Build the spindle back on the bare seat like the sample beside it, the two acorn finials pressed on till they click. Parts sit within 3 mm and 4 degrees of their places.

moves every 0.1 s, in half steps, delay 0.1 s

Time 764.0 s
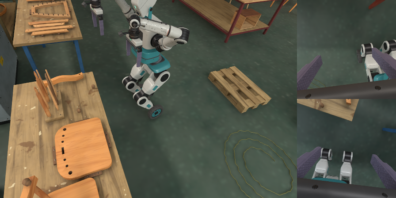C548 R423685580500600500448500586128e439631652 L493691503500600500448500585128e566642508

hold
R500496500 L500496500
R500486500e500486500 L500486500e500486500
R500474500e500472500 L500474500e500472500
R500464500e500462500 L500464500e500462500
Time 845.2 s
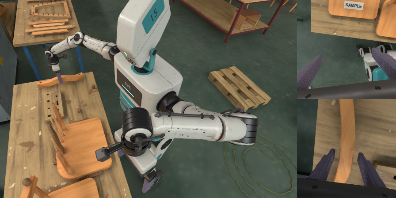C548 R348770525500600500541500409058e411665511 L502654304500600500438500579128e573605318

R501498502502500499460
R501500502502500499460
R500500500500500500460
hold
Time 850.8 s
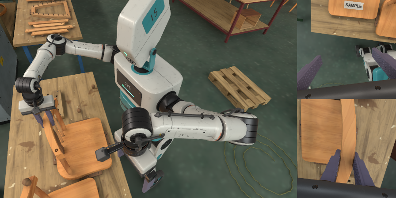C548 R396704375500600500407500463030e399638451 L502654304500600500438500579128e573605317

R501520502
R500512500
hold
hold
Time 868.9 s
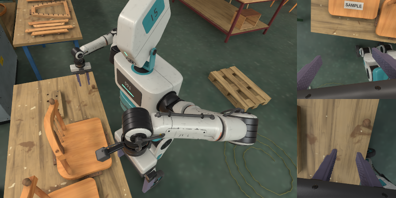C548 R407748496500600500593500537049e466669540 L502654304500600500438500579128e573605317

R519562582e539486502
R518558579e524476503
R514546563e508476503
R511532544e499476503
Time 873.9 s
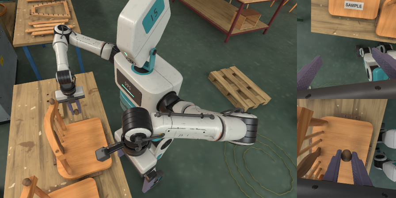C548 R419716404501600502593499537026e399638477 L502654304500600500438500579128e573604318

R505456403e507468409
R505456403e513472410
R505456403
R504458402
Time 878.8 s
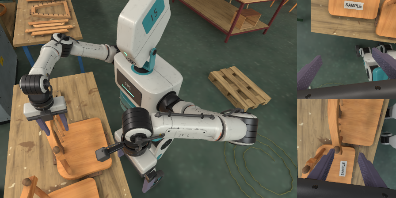C548 R421676352500600500593500537061e416621425 L502654304500600500438500579128e573605318

hold
hold
hold
hold
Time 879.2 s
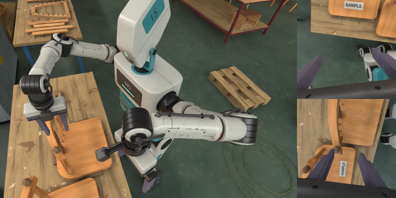C548 R421677352500600500593500537061e416621425 L502654304500600500438500579128e573605318

done
